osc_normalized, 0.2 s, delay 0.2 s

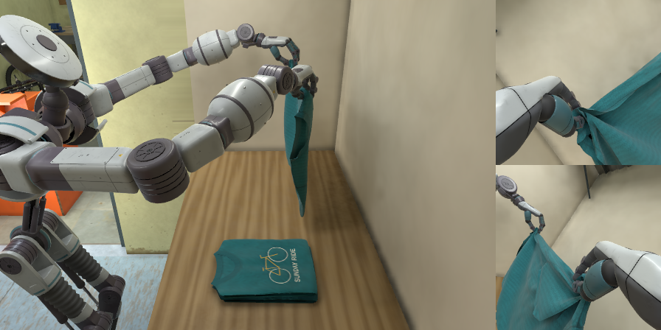R 898 139 573, 36 46 -81, 49 64 58, 0, tips 23 53 151, 31 72 154, 6 68 152. L 897 623 564, 54 -15 -83, -80 21 -56, 0, tips 23 -52 151, 29 -75 155, 5 -70 153. Base. Camera 709 -1120 994, -1 88 -48, 100 0 -1

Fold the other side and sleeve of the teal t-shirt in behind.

[0.000, 0.000, 0.000, 0.000, 0.000, 0.000, 1.00, 0.000, 0.000, 0.000, 0.000, 0.000, 0.000, 0.000, 0.000, 0.000, 0.000, 0.000, 0.000, 0.000, 0.000, 0.000, 1.00, 0.000, 0.000, 0.000, 0.000, 0.000, 0.000, 0.000, 0.000, 0.000, 0.000, 0.000, 0.000]
